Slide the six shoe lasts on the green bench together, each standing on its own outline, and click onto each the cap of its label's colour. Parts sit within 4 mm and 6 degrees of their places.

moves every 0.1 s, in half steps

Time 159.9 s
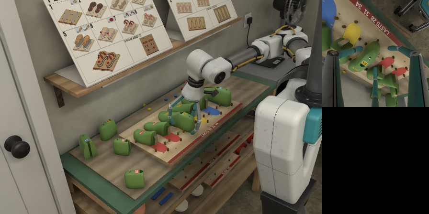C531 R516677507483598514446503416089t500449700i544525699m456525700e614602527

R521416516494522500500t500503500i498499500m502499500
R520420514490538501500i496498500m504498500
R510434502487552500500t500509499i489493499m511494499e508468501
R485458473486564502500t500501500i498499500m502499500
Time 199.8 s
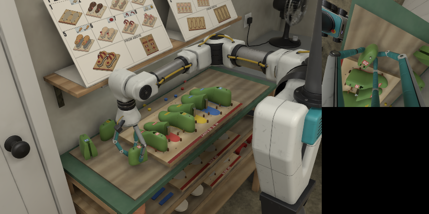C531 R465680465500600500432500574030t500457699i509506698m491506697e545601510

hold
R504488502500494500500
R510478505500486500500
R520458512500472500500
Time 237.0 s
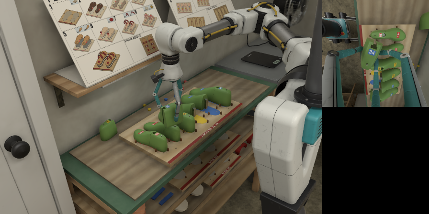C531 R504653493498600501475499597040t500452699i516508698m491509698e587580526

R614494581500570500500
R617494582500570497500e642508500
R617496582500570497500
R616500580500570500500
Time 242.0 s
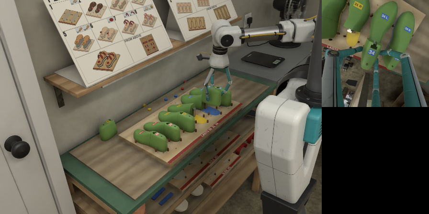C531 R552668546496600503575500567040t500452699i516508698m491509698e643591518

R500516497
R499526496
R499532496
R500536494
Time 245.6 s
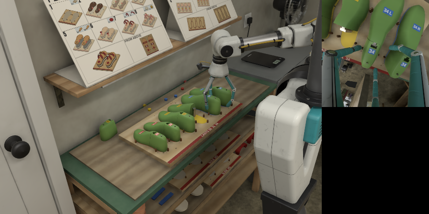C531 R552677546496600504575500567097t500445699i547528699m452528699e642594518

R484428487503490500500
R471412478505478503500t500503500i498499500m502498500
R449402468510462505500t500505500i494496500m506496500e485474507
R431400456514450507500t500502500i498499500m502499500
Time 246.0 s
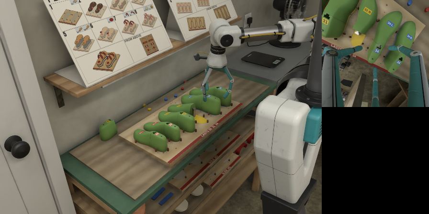C531 R546664543493600506565500576090t500448699i544526699m456525699e641591519

R416402448519440507500
R410408443521434506500i502501500
R405424444522432505500
R404444445524430503500
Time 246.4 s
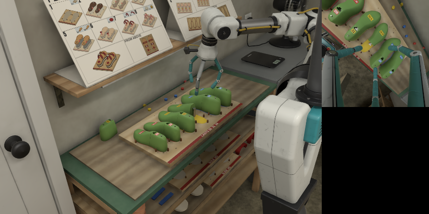C531 R531650535487598514534491594092t500448699i545526699m455526699e634586522

R404474453523430502500e440482519
R406500457524432501500
R405520463526432499500
R406532464527432498500
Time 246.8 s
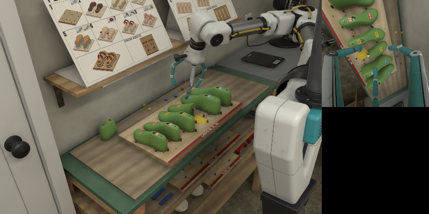C531 R516650529480596521497478598092t500448699i545526699m455526699e622584525

R406536464526432496500
R406538464527434495500
R406540464529434494500e425514511
R406540464532434494500e421508506
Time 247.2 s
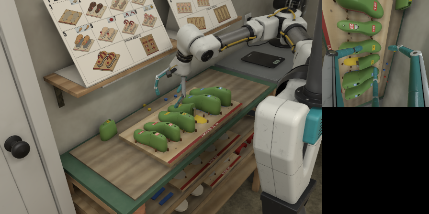C531 R500656524474593527462465585092t500448699i545526699m455526699e609586527

R408540463530434493500e419508503
R406538464532436491500
R406540464533436490500
R405540465533438490500
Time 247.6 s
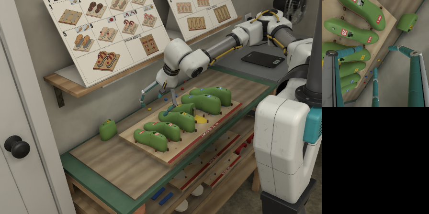C531 R487662520469590532436456563092t500448699i545526699m455526699e594587527

R406536464535438489500
R405530463536440487500e410508487
R405526460538440486500e409500483
R403518460538440486500e404498477
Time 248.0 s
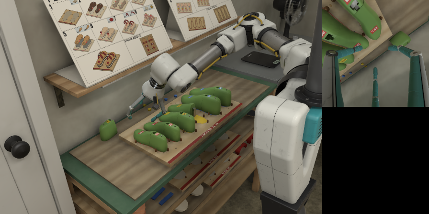C531 R469668514463585538415452524092t500448699i545526699m455526699e579589525

R401512458538442486500e406496473
R403508457540444485500e403494467
R404508458540446485500e404490461
R405508460538448483500
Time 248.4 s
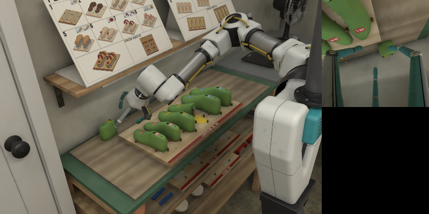C531 R453670508457579544410459487092t500448699i545526699m455526699e563587520

R415510468534456484500
R430512476527466488500
R451512486518478493500
R472510495510486497500
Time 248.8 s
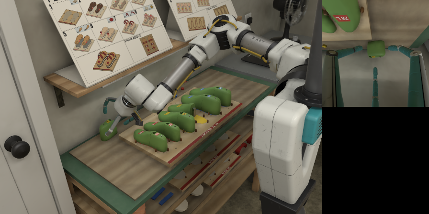C531 R443671505455576546412468466092t500448699i545526699m455526699e551587514

R486506499
hold
hold
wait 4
R503498497
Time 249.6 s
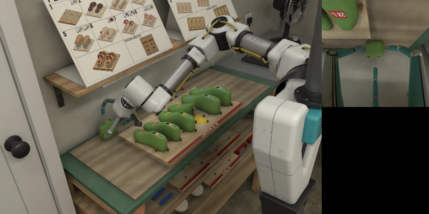C531 R441672505453575547413469463092t500448699i545526699m455526699e550587513

hold
hold
R500498497
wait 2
R497502500
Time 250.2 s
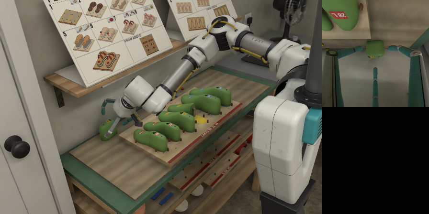C531 R441673505453575547413469463092t500448699i545526699m455526699e550587513

R494508502
R488518510
R482526516
R477534522
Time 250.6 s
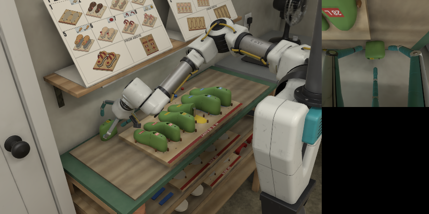C531 R439675506454575546413469463092t500448699i545526699m455526699e549589513

R475538524e485524492
R477536522
R482530518
R486520512
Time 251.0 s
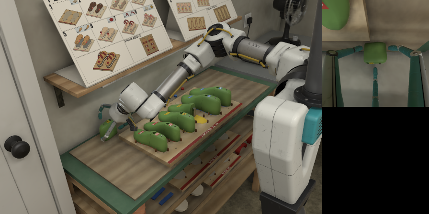C531 R435682510454575547412469463092t500448699i545526699m455526699e547593511

R492510506
R495504504
hold
hold
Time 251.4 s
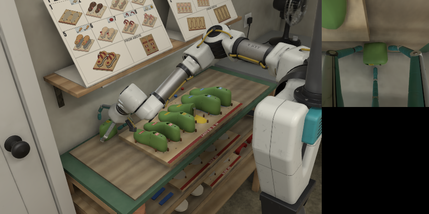C531 R434683511453575547413469463092t500448699i545526699m455526699e546594511

R500498497t500503500i498499500m502498500
Rt500505500i496497500m504497500
Rt500505500
Rt500505500i496497500m505498500
Rt500500501i495498500m505498500
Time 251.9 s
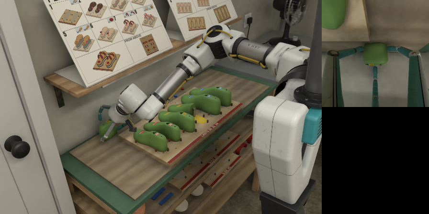C531 R435683511453575547413469463082t500452699i541523699m459524699e546594511

Rm504498500
R500498497i500501500m504497500
Ri501500500m504497500
Rm504497500
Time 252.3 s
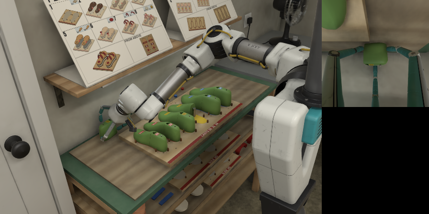C531 R434683511453575547413469463079t500451700i540523699m463521699e546594511

Rm504498500
Rm504498500
Rm504498500
Rm504498500
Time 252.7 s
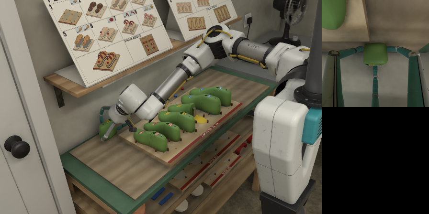C531 R435683511453575547413469463075t500451700i540523699m469518699e546594511

Rm504498500
Rm504498500
Rm504498500
Rm504497500
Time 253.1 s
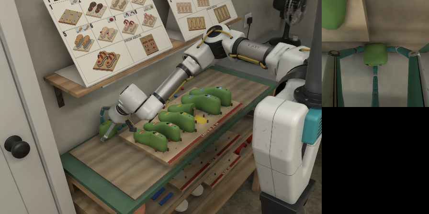C531 R435683511453575547413469463071t500451700i540523699m473515700e546594511

Rm504497500
Rm504497500
Rt500504499i495497499m505497498
Rt500511498i486492498m512493496
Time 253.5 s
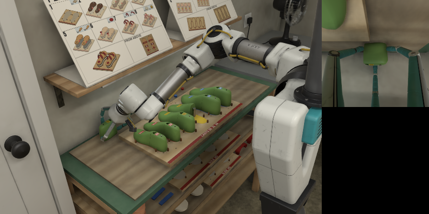C531 R434683511453575547413469463067t500453699i539522699m477513699e546594511

Rt500517497i479488496m520489493
Rt500516498i478487496m520490494
hold
hold
Rm518492494
Ri479486496
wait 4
Ri480486496m518493495
hold
hold
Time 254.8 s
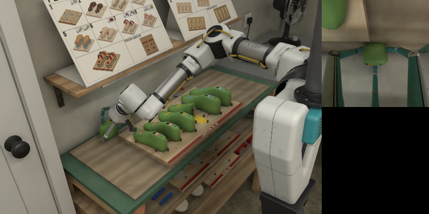C531 R435683511453575546413469463061t500456699i538522699m479511698e546594511

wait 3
Ri480485496m519494495
hold
R500494497
R500490497
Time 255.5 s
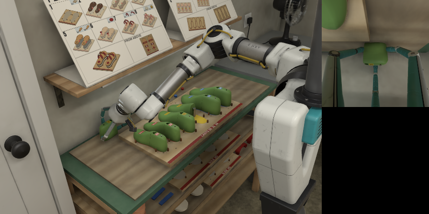C531 R435683511453575546413469463061t500456699i538522699m481512699e546594511

R500480497
R500470497i478486495m516493494
R500462497m514492495
R500462497
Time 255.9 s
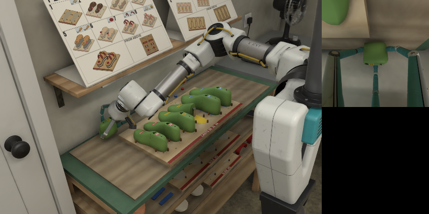C531 R435680511453575546413469463061t500456699i539521699m482512698e547592511

R500468497
R500476497502500499500
hold
R500490497
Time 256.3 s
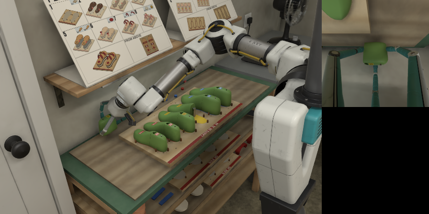C531 R435676511454575547412470462061t500456699i538521699m481512698e547590512

hold
hold
hold
R505494488500496500500
R513490476499494498500e510488505
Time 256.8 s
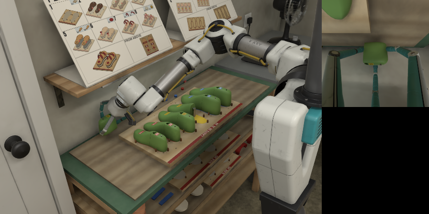C531 R435675511454575547413470462061t500456699i538521699m481511698e548590512

R526486454499488498500e520482512
R541482434497482497500e524476513
R554484409496474495500e530480517
R565488395498468494500e534484518
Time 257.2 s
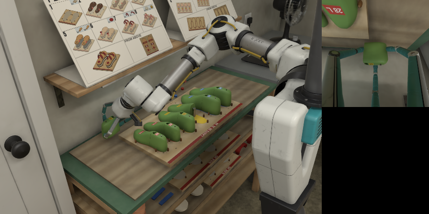C531 R440674502451576541416470455061t500456699i538521699m481511698e551586514

R569496384498464494500e534490518
R571504379497464497500e529500515
R571510377497464497500e524504513
R572512378497464500500e524510513
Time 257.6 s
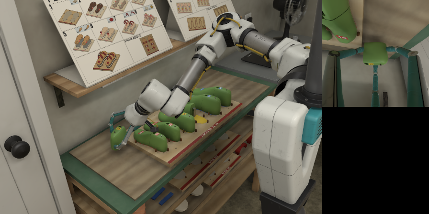C531 R451674483445578530426471440061t500456699i538521699m481511698e556585516

R570512382497464500500e519514510
R567514390497468500500e516518510
R557520410500474500500t501514499i477486495m513494496e507524505
R544526428500480500500e503528503
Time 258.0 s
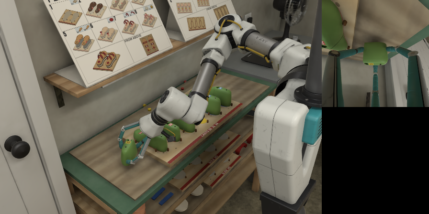C531 R460676467441578520437471428061t500456699i538521699m481511698e557588517

R529530454e503532503
R515530474e503530503
R505522488e501520502
R500516494500498500500t501510498i482489496m510495497e500510500
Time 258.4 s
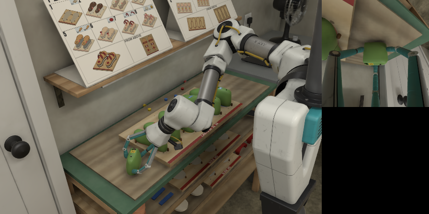C531 R465681459440578516442471424061t500456699i538522699m481512698e557593517

Rt500503499i494496499m503498499
R500502497t500499500i501500500m499500500
Rt500499500i501501500m499501500
Rt500499500i502501500m499501500
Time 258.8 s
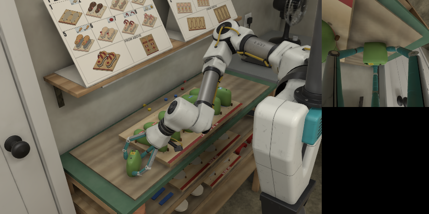C531 R465683459439578516442471424064t500454699i540523699m479512699e557593517

Rt500498500i502501500m499501500
Rt500495500i505502500m494504500
Rt500489500i509505500m484510500
Rt500492500i507504500m480512500
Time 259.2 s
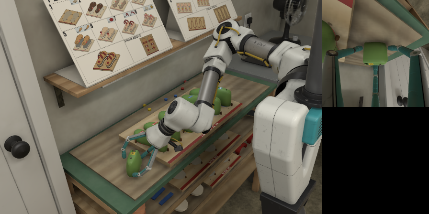C531 R465683459440578516442471424084t500445699i546526699m468519699e557593517

Rt500497500i502502500m483510500
Rt500503500i498499500
Rt500504501m496502501
hold
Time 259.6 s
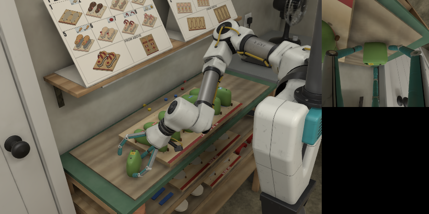C531 R465683459440578516442471424092t500447699i546526699m455526699e557593517

hold
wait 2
R500492497
R502486499
R503468497
